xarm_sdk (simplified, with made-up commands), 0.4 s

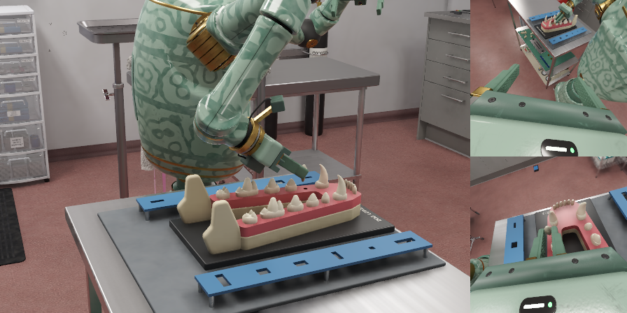R 256 -486 104, 73 37 -58, 43 -90 -3, 13. L 433 133 342, -18 -82 -54, -96 26 -8, 110. Base. Camera 183 -1660 531, -4 95 -32, 100 4 1
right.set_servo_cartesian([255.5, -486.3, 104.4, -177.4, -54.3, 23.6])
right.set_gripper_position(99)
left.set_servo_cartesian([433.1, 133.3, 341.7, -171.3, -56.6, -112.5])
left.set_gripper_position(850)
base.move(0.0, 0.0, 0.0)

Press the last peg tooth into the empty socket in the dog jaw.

right.set_servo_cartesian([258.6, -490.4, 101.0, -178.1, -54.1, 24.1])
right.set_gripper_position(1)
left.set_servo_cartesian([433.1, 133.2, 341.6, -171.3, -56.6, -112.5])
